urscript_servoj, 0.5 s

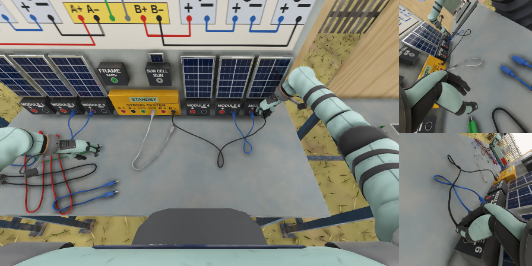R joints 51 39 -36 50 109 -92 -59, 550 -289 84, 11 -20 -97, 0 98 -20, 1, tips 19 36 102, 19 48 105, 4 51 106. L joints -6 69 -7 103 114 -66 -48, 344 407 92, 12 6 -99, -43 91 0, 26, tips 13 -20 105, 18 -58 105, 4 -59 105. Torso joints 391. Base. Head 0 54. Camera 62 4 633, 58 0 -82, 0 -100 0
servoj([0.8870, 0.6788, -0.6302, 0.8759, 1.9071, -1.6109, -1.0271]) # right
rq_move(252) # right
set_thumb([0.019, 0.036, 0.102]) # right
set_index([0.019, 0.048, 0.105]) # right
set_middle([0.004, 0.051, 0.106]) # right
servoj([-0.1117, 1.2103, -0.1152, 1.7932, 1.9943, -1.1454, -0.8417]) # left
rq_move(172) # left
set_thumb([0.013, -0.020, 0.105]) # left
set_index([0.018, -0.058, 0.105]) # left
set_middle([0.004, -0.059, 0.105]) # left
set_torso([0.391])
set_base([0.000, 0.000, 0.0000])
set_head([-0.0011, 0.9442])

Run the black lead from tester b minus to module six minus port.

servoj([0.8797, 0.6812, -0.6336, 0.8990, 1.8837, -1.5905, -1.0125]) # right
rq_move(255) # right
set_thumb([0.019, 0.065, 0.085]) # right
set_index([0.016, 0.024, 0.093]) # right
set_middle([0.004, 0.036, 0.099]) # right
servoj([-0.0977, 1.2073, -0.1249, 1.7847, 1.9933, -1.1504, -0.8381]) # left
set_thumb([0.014, -0.021, 0.105]) # left
set_index([0.018, -0.059, 0.105]) # left
set_base([0.000, 0.000, 0.0001])
